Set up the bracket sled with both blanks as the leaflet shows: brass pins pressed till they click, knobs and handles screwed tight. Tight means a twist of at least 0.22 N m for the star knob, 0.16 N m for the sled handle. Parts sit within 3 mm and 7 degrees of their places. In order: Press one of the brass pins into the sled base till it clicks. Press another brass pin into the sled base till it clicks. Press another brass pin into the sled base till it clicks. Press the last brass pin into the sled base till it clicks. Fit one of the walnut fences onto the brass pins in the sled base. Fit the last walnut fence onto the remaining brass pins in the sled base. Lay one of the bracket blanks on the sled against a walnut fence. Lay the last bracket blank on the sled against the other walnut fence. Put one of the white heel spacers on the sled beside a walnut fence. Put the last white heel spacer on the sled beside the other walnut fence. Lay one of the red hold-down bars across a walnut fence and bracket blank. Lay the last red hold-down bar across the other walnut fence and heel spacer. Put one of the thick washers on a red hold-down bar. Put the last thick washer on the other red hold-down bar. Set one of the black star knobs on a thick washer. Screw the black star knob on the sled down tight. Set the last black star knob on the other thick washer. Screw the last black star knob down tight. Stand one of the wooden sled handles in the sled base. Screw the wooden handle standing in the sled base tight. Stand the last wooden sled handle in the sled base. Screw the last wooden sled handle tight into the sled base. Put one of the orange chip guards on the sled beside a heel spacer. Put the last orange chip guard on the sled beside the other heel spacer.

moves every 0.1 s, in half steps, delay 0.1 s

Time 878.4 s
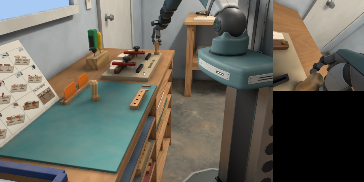C523 R531599669499600504471496596006t500533625i530565626m506544572e568502567

hold
Ri494488496
Rt513512498
hold
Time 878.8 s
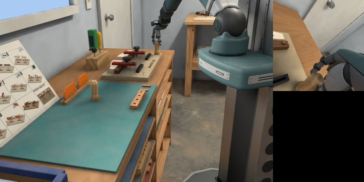C523 R531599669499600504471496596008t501532625i529566626m506544572e568502567

Rt508514497i496488496
Rt501506499i500496498
Rt496499500i504503500
Rt497497500i503504500
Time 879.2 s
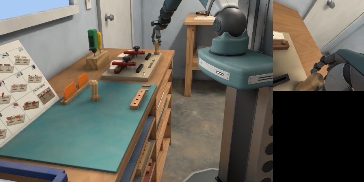C523 R531599669499600504471496596008t501532625i529566625m506544572e568502567

Rt502495499i498506500
Rt509494500i491507500
Rt514494500i486506500
Rt499500500i501500500
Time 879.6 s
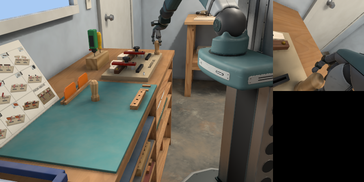C523 R531599669499600504471496596017t505527625i526574625m506544572e568502567

Rt499500500i501498500m500500501
Rt504496500i496498500m500500502
Rt510494500i490500500
hold
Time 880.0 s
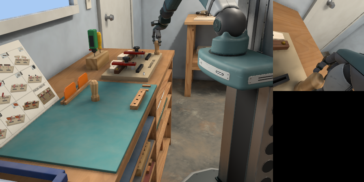C523 R531599669499600504471496596020t509524625i521574626m506544574e568502567

Rt504509499i496497500
Rt501508500i498496500
Ri499495500
Rt500501499i500498499
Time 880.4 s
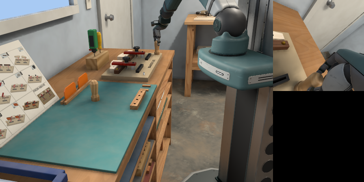C523 R531599669499600504471496596017t515526625i515572626m506544574e568502567

Rt501508497i501492498m500500498
Rt501514496i502486497m500500497
Rt501516496i502484497
Rm500500497
Ri502485496m500500497
Rm500500497
